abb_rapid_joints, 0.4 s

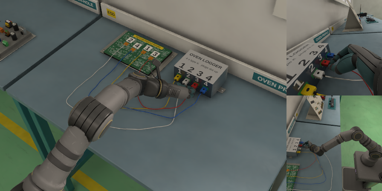R joints 11 48 27 83 76 -54 2, 692 -38 43, 82 2 -58, 3 -100 0, 0, tips 13 33 103, 15 44 103, 5 37 57. Torso joints 473. Base. Camera -32 -485 965, 49 45 -75, 64 -77 -5
MoveAbsJ [11.4,48.4,27.1,82.9,75.8,-53.8,2.1], vmax, fine, tool0;
g_MoveTo 0.0;
Set_thumb [12.9,33.1,103.2];
Set_index [14.8,44.2,103.2];
Set_middle [5.4,36.9,56.6];
Set_torso [473.5];
Set_base [0.0,0.0,0.0];

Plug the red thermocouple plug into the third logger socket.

MoveAbsJ [12.8,43.5,28.0,87.4,77.2,-53.5,1.8], vmax, fine, tool0;
g_MoveTo 16.9;
Set_thumb [12.5,18.8,104.4];
Set_index [11.2,62.8,105.5];
Set_middle [5.4,36.0,61.4];
